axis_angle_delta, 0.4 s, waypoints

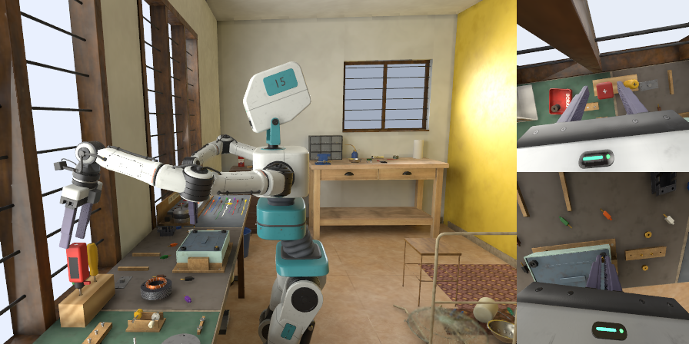R 430 -93 129, 0 -1 -100, -23 -97 1, 8. L 637 461 246, 30 1 -96, 3 -100 0, 68. Base. Camera 43 1364 576, 6 -99 -15, -100 -6 -2

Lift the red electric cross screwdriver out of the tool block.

right position: -0.2 -0.2 -1.4; rotation: -0.56 0.82 -0.03 0.7; gripper: 0.0
left position: 0.0 0.0 -5.0; rotation: -0.87 0.43 -0.22 0.1
base: 0.0 0.0 0.0
